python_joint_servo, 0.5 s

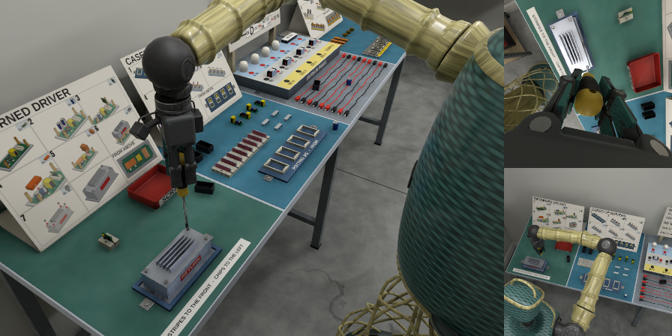R joints 105 13 82 104 -77 -81 -143, 614 173 219, -1 1 -100, 78 -62 -1, 31. Torso joints 635. Base. Camera 197 647 726, 37 -69 -62, -87 -49 3
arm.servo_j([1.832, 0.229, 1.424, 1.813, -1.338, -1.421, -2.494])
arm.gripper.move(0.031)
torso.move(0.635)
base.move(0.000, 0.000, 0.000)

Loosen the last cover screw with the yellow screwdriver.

arm.servo_j([1.898, 0.216, 1.357, 1.811, -1.285, -1.359, -1.577])
arm.gripper.move(0.025)
torso.move(0.636)
